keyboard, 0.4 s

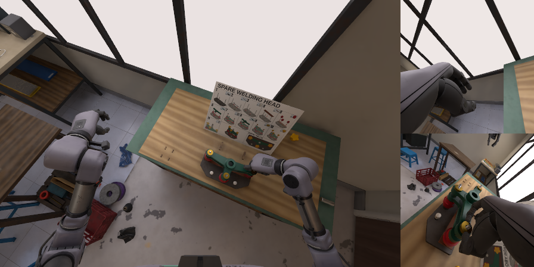R 249 712 95, -1 100 -1, -92 0 39, 12, tips 16 26 108, 22 62 110, 5 44 63, -12 42 56, -28 40 51. L -379 541 254, -7 94 34, 18 34 -92, 27, tips 15 -26 125, 22 -68 126, 5 -67 125, -11 -40 66, -27 -38 59. Base. Head 0 69. Camera 854, 0 93 36, 100 0 0

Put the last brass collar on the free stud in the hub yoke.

R> f1 x12 thumb -1 -2 0 index 1 3 1 ring 0 1 0
